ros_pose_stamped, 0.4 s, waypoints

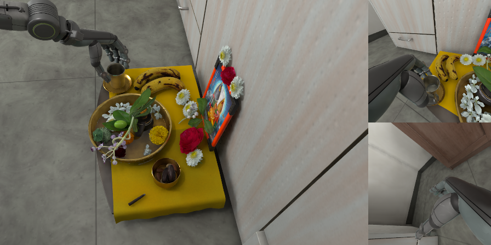R 449 -466 335, 98 13 -12, 9 -94 -34, 114, tips 18 -13 147, 25 124 148, 5 125 149, -15 125 145, -33 123 122. L 464 691 135, 29 -29 -91, -71 -70 0, 57, tips 18 -18 148, 25 -93 149, 4 -93 149, -15 -88 145, -32 -91 130. Camera 502 21 803, 17 56 -81, 98 -17 9
right_pose: {position: {x: 0.4487, y: -0.4664, z: 0.3352}, orientation: {x: -0.745, y: 0.078, z: -0.644, w: 0.158}}
right_gripper: {position: 0.1142}
right_thumb: {thumb_x: 0.0177, thumb_y: -0.0126, thumb_z: 0.1470}
right_index: {index_x: 0.0251, index_y: 0.1241, index_z: 0.1484}
right_middle: {middle_x: 0.0047, middle_y: 0.1246, middle_z: 0.1491}
right_ring: {ring_x: -0.0149, ring_y: 0.1251, ring_z: 0.1447}
right_little: {little_x: -0.0334, little_y: 0.1229, little_z: 0.1224}
left_pose: {position: {x: 0.4643, y: 0.6912, z: 0.1351}, orientation: {x: 0.902, y: -0.377, z: 0.195, w: 0.082}}
left_gripper: {position: 0.0568}
left_thumb: {thumb_x: 0.0180, thumb_y: -0.0181, thumb_z: 0.1482}
left_index: {index_x: 0.0250, index_y: -0.0928, index_z: 0.1493}
left_middle: {middle_x: 0.0043, middle_y: -0.0925, middle_z: 0.1488}
left_ring: {ring_x: -0.0146, ring_y: -0.0883, ring_z: 0.1447}
left_little: {little_x: -0.0323, little_y: -0.0912, little_z: 0.1302}

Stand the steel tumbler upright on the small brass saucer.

right_pose: {position: {x: 0.4488, y: -0.4670, z: 0.3345}, orientation: {x: -0.744, y: 0.079, z: -0.644, w: 0.158}}
left_pose: {position: {x: 0.4640, y: 0.6917, z: 0.1394}, orientation: {x: 0.902, y: -0.377, z: 0.195, w: 0.082}}
left_gripper: {position: 0.0583}
left_thumb: {thumb_x: 0.0181, thumb_y: -0.0170, thumb_z: 0.1482}
left_index: {index_x: 0.0249, index_y: -0.0949, index_z: 0.1492}
left_middle: {middle_x: 0.0043, middle_y: -0.0941, middle_z: 0.1488}
left_ring: {ring_x: -0.0146, ring_y: -0.0952, ring_z: 0.1447}
left_little: {little_x: -0.0323, little_y: -0.0966, little_z: 0.1301}
